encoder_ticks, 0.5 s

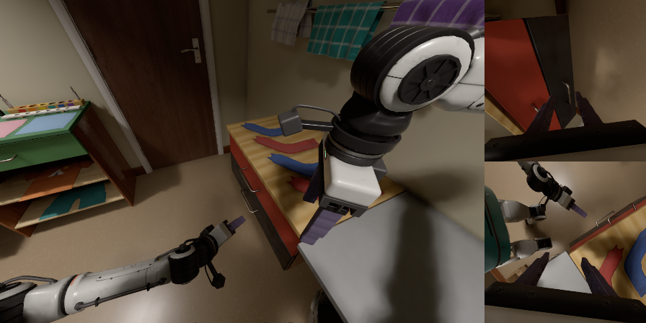R joints 110 43 -86 127 112 -93 15, 320 -133 902, 1 4 -100, 94 -33 0, 81. L joints 29 38 -78 114 -8 -48 -52, 444 22 615, 67 -43 -61, -27 62 -74, 51. Torso joints 220. Base. Head 0 42. Camera 154 0 1196, 74 0 -67, 0 -100 0
3298,2537,1066,3494,3318,994,2214,81,2373,2475,1164,3340,1956,1498,1455,51,220,0,0,2048,2049,2526

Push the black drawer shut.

3298,2537,1066,3494,3318,994,2214,81,2491,2634,1150,3503,2207,1446,1345,84,220,0,0,2048,2051,2526
